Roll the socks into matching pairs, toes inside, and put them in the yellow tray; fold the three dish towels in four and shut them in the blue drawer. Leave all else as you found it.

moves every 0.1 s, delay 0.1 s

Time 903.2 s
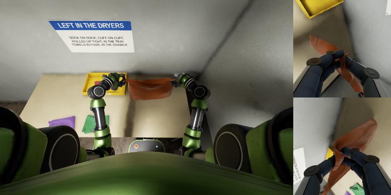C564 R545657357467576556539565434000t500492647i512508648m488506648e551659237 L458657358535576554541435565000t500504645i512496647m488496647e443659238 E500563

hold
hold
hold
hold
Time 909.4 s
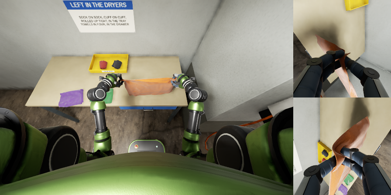C563 R549651364475576560529565430000t500494645i512505646m488505647e555653239 L457652364526577559531436570000t500504645i512496647m488496647e448653240 E500563

hold
hold
hold
hold
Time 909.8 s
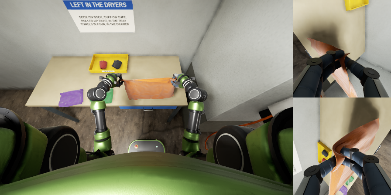C563 R549652364475576560529565429000t500494645i512505646m488505647e555653239 L457652365526577559531436570000t500504645i512496647m488496647e448653241 E500563

hold
hold
hold
hold
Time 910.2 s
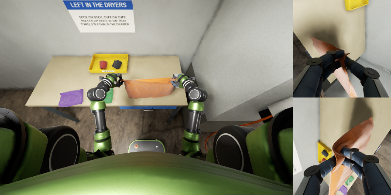C563 R549651364475576560529565430000t500494645i512505646m488505647e555653240 L457652365526577559531436570000t500504645i512496647m488496647e448653241 E500563

hold
hold
R500499498 L500499498
hold
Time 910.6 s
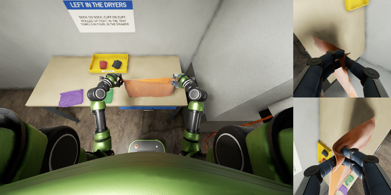C563 R549651364475576560529565429000t500494645i512505646m488505647e555653239 L457652365526577559531436570000t500504645i512496647m488496647e448653240 E500563

hold
hold
hold
hold
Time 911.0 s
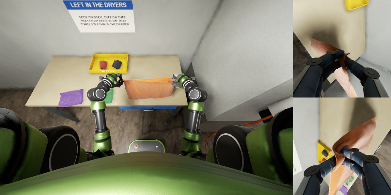C563 R549651364475576560529565430000t500494645i512505647m488505647e555653239 L457652365526577559531436570000t500504645i512496647m488496647e448653241 E500563

hold
hold
hold
hold
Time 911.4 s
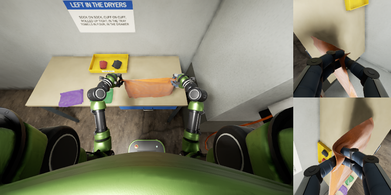C563 R549651364475576560529565429000t500494645i512505647m488505647e555653239 L457652365526577559531436570000t500504645i512496647m488496647e448653240 E500563

hold
hold
hold
hold
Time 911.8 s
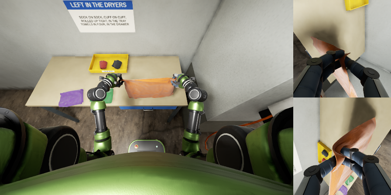C563 R549651364475576560529565429000t500494645i512505646m488505647e555653239 L457652365526577559531436570000t500504645i512496647m488496647e448653241 E500563

hold
hold
hold
hold
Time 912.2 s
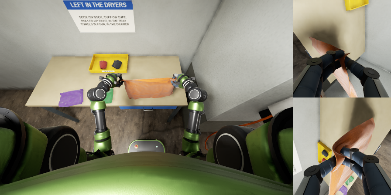C563 R549651364475576560529565429000t500494645i512505646m488505647e555653239 L457652365526577559531436570000t500504645i512496647m488496647e448653241 E500563

hold
hold
hold
hold
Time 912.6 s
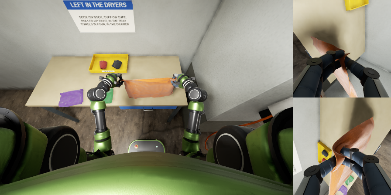C563 R549651364475576560529565429000t500494645i512505646m488505647e555653239 L457652365526577559531436570000t500504645i512496647m488496647e448653241 E500563

hold
hold
hold
hold
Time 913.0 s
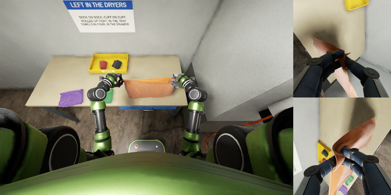C563 R549651364475576560529565429000t500494645i512505647m488505647e555653239 L457652365526577559531436570000t500504645i512496647m488496647e448653241 E500563

hold
hold
hold
hold
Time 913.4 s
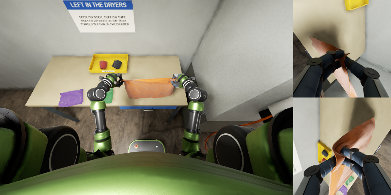C563 R549651364475576560529565429000t500494645i512505646m488505647e555653239 L457652365526577559531436570000t500504645i512496647m488496647e448653241 E500563

hold
hold
hold
hold
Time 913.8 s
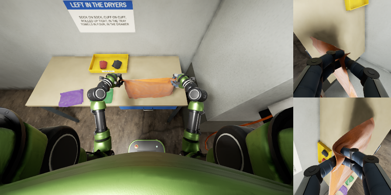C563 R549651364475576560529565429000t500494645i512505646m488505647e555653239 L457652365526577559531436570000t500504645i512496647m488496647e448653241 E500563

hold
hold
hold
hold
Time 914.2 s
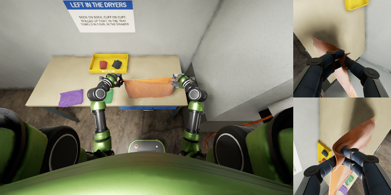C563 R549651364475576560529565429000t500494645i512505647m488505647e555653239 L457652365526577559531436570000t500504645i512496647m488496647e448653241 E500563

R500499494 L500499494
R500500490499499499500 L500499489499501501500
R500500483497498499500 L500500482498501501500
R501501478496498498500 L500501476497501502500
R501503473495497498500 L499503472496502502500
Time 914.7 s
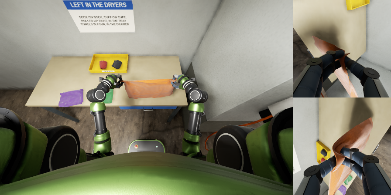C563 R549652361475577558530563429000t500494645i512505646m488505647e555653238 L457652362526578558532437571000t500504645i512496647m488496647e448653239 E500563

R501504471495497498500 L499504470495502502500
R500505471495497498500 L500505470495502502500
R500507472495497498500 L500506471495502502500
R500508472495498497500 L500507471495502502500
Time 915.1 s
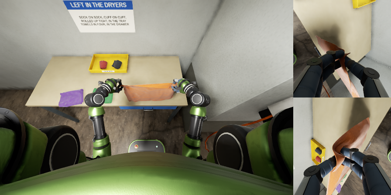C563 R549653353475581554534559427000t500494645i512505646m488505647e554652233 L457653353525581553534441573000t500504645i512496647m488496647e449652233 E500563

R500509471495499497500 L500508471495501503500
R500511470494499497500 L500510470494501503500
R500512470494500497500 L500512470494500503500
R500515473494500497500 L500515472494500503500
